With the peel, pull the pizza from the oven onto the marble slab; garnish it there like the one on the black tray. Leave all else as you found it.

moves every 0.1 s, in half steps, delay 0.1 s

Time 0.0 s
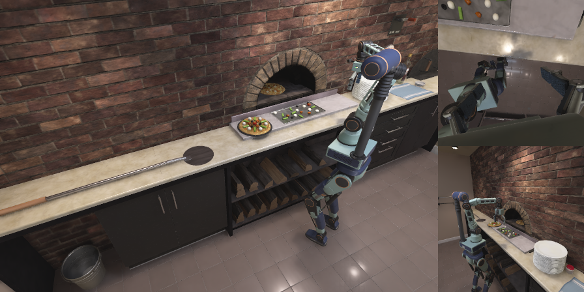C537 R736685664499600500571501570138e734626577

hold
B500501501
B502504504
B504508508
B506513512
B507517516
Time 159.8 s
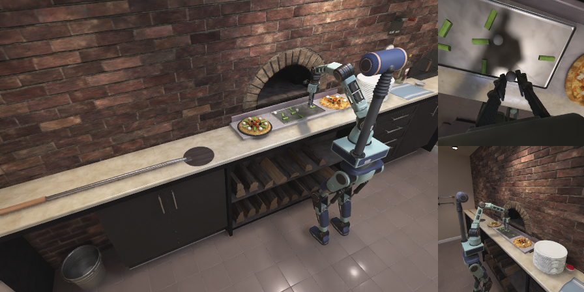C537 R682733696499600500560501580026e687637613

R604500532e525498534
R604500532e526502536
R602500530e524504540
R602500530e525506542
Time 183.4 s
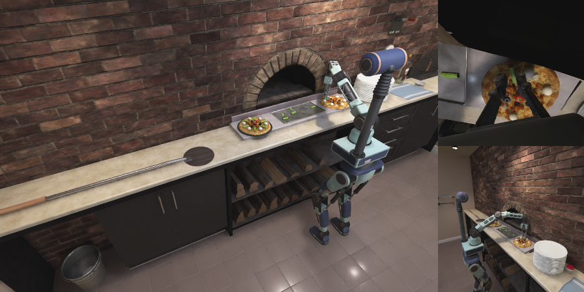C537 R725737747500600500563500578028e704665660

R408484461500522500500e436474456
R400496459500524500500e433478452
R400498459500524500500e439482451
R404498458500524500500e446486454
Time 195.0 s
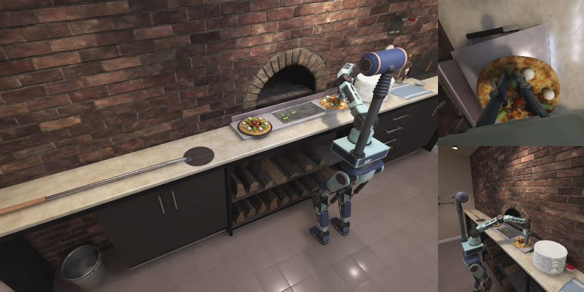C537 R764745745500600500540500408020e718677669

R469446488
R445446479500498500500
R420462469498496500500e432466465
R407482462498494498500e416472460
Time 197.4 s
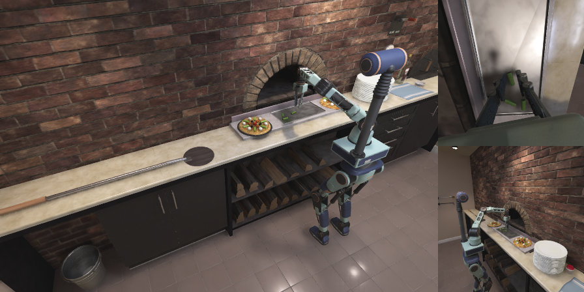C537 R649736700501600500559500420028e657663611

R489524496
hold
hold
hold
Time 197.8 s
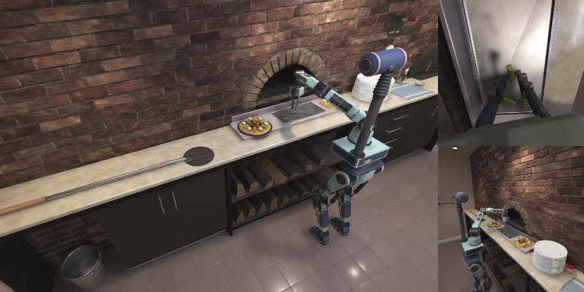C537 R646740699500600500560500420028e656665611

R498516500500498500500
R498534500
R500540500500498500500
R500532500
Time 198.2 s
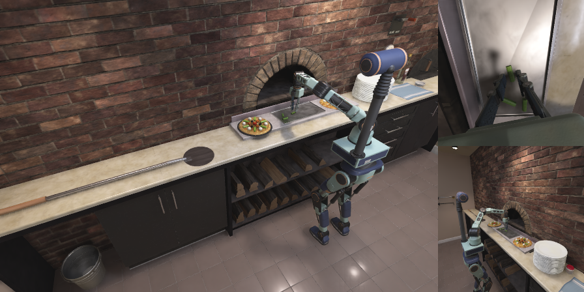C537 R646745699500600500560500420028e655666611

R500520500
R500508500500500500484
R500502500
R500502500
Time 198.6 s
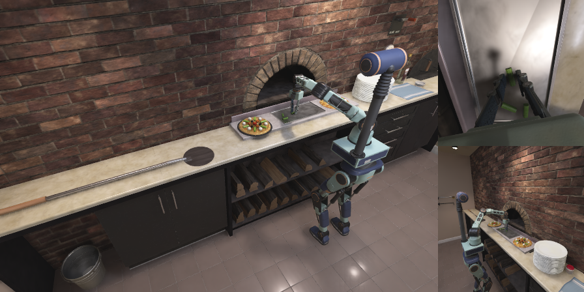C537 R646748699500600500561500421028e655667611

hold
hold
hold
hold
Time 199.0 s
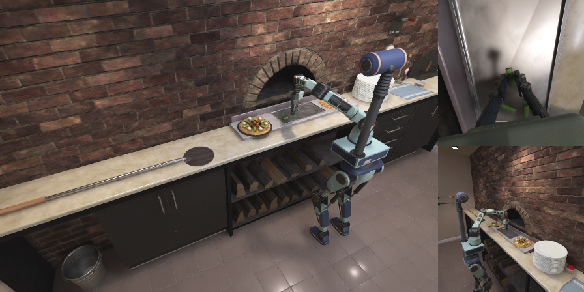C537 R646749699500600500561500421015e655667611

hold
hold
R502480502
R505460503500498500500
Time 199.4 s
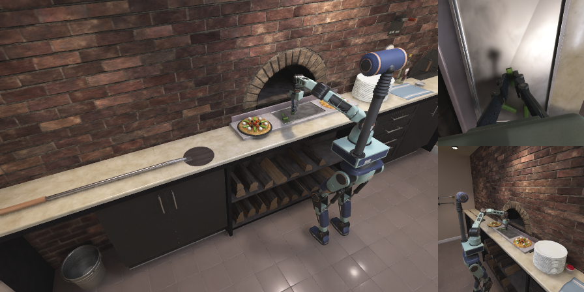C537 R646748699500600500561500421015e655667611

R518442511500494502500e515480505
R537436521500488500500
R562448536500484500500
R579470547502482500500
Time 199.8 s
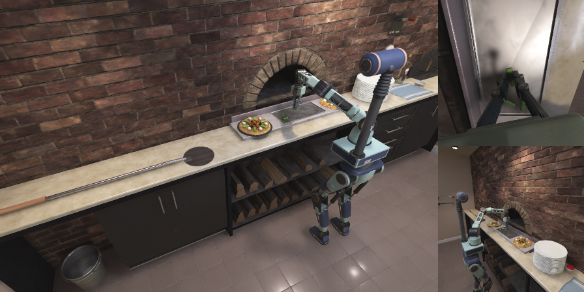C537 R652736702500600501566500425015e660661615

R588488552502482500500e529488543
R590498551500482500500e528494547
R590500551502480500500e530496549
R590500553502480500500e535496550
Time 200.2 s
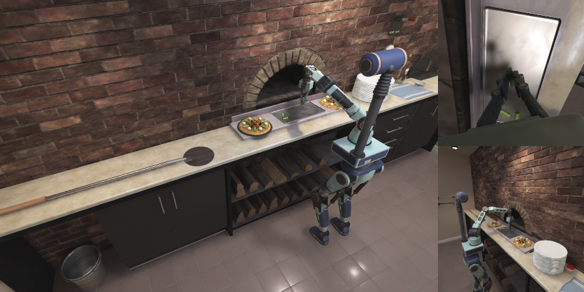C537 R671733713500600502576501435015e667659625

R590500551502480500500e537498552
R590500551502478500500e539500553
R588500552502478500500e543504552
R588502552502480500500e546506554
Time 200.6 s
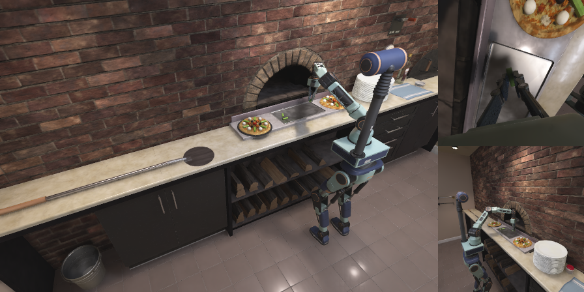C537 R691733724499600503585502448015e676659637

R590502551504480499500e548508554
R590500553504478501500e553510552
R588500552502478502500
R590500551502480500500
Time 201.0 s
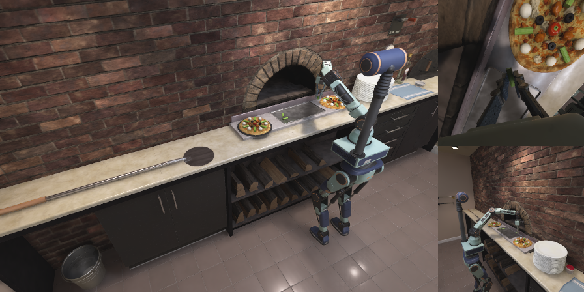C537 R711733735498600504593503462015e688662650

R590502551502480500500
R590500553504480499500
R590502553504482501500e573534550
R586508550502484502500
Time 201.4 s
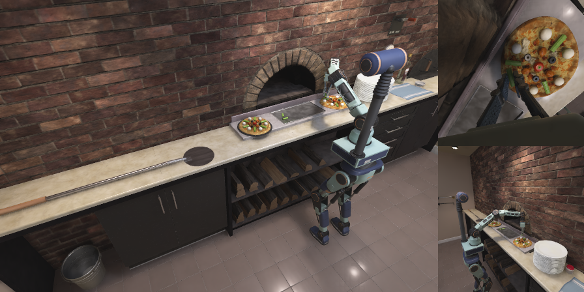C537 R731733746498600505597503477015e704668661

R581528545502484500500
R567546539502486500500
R542552524502492500500
R518548511
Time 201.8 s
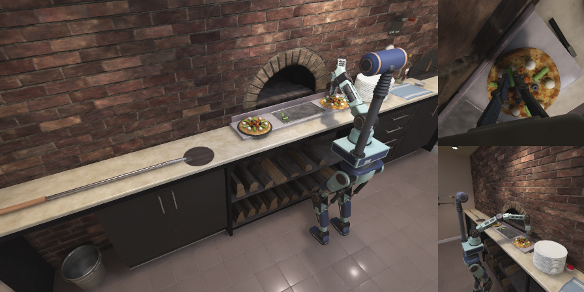C537 R747740755497600505599503488015e719678669

R502528502
R498512500502500500506
hold
hold
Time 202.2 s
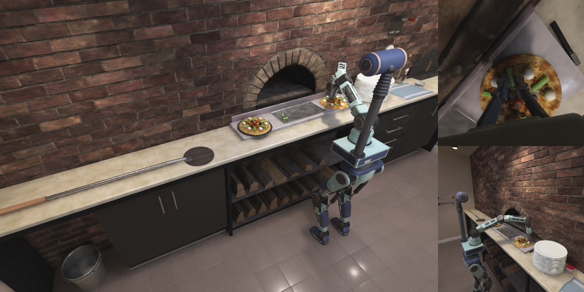C537 R748746756497600506599503488018e718678670

hold
hold
hold
R498480498
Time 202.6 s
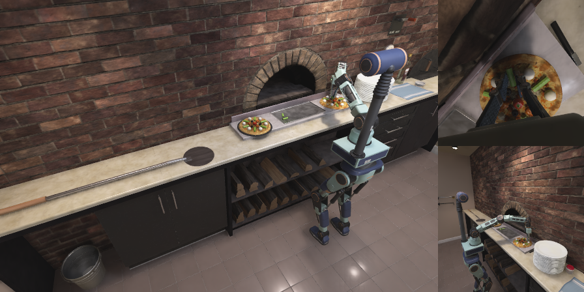C537 R748746756497600506599503488021e718678670

R491460496500500500507
R470446484
R443446471
R418460459e425456460
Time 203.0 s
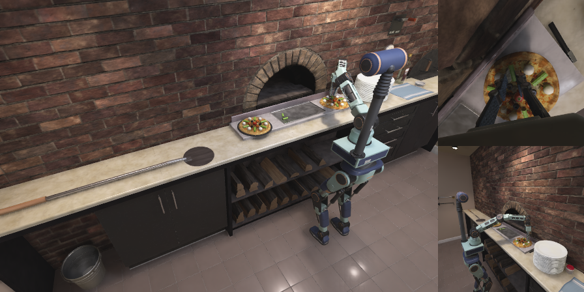C537 R744737754497600507599504488028e713671665

R410482451498500498500e413462454
R406496448e419464451
R404498448498500498500e426470448
R404500448e433476450
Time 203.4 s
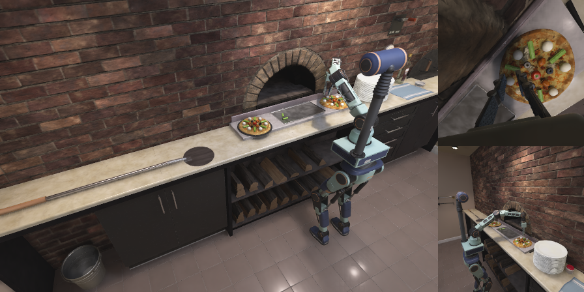C537 R724733743498600506599503488028e695663654

R404500450498500498500
R406500450
R406500448496498499500
R406500450e453490450
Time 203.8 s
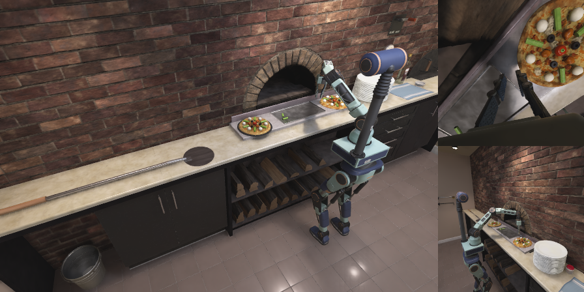C537 R702733732498600505599502488028e682658642

R404500450e453494448
R404500450e459494449
R406500450498500500500e464496452
R404500448496500499500
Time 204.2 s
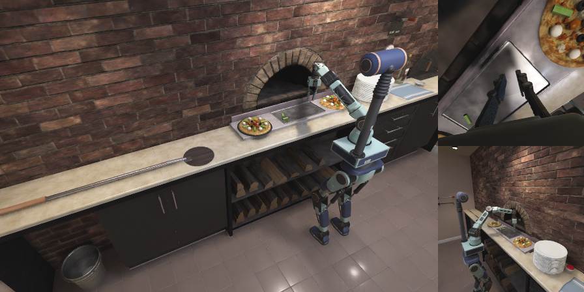C537 R681733721499600504599502489028e673656630

R402500449
R404500450
R406500450e471504457
R406500450498500500500e470510461
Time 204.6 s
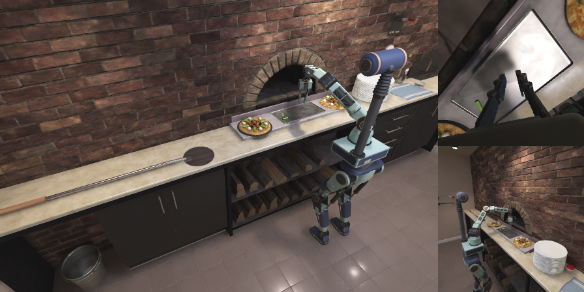C537 R660733710499600502599501489028e666657620

R404500450e472512465
R404500448e475512468
R406502448498500500500e478514472
R407508452e477518476
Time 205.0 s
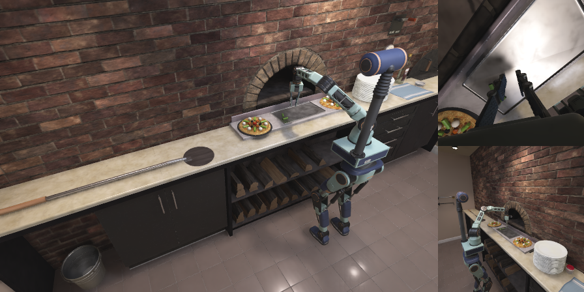C537 R639733699500600501599500489028e660659612

R413518454498498500500e476522480
R440528467
R466534482
R487524495
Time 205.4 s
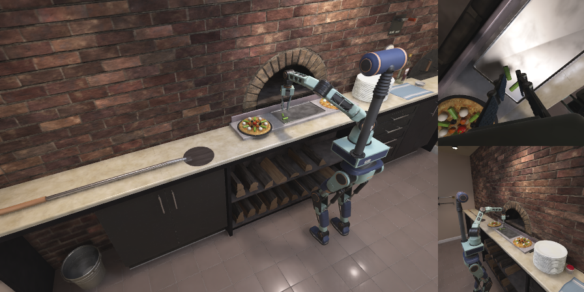C537 R623738691500600501599500490028e656664609

hold
hold
hold
hold
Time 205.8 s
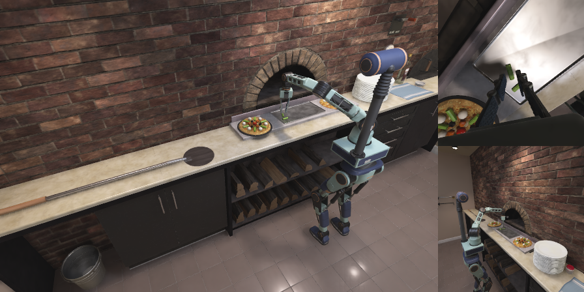C537 R622740690500600500599500490028e656664609

R498516502
R499534504
R499540504
R500534500
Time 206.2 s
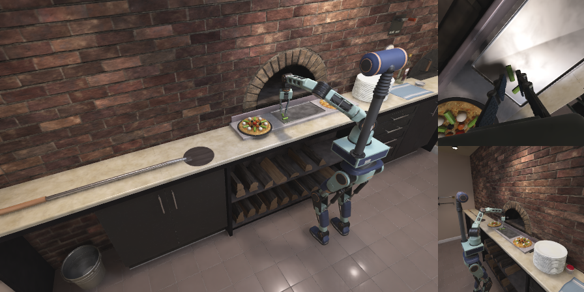C537 R622745691500600500599500490028e655666610

R500520500
R500508500500498500485
hold
R500502500
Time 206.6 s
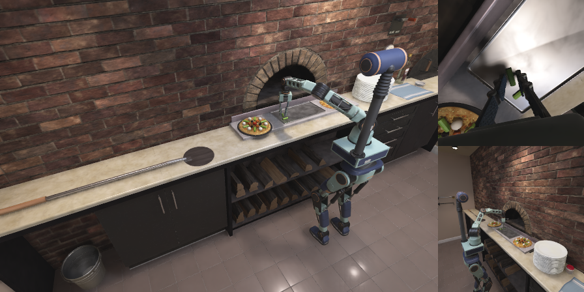C537 R622748691500600500600500490025e654667610

hold
hold
hold
hold
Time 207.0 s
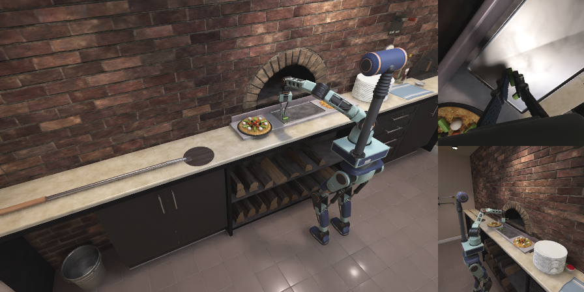C537 R622748691500600500600500490015e654667610

R502482500
R506460501
R524440507500494500500e515478501
R546432513500488500500
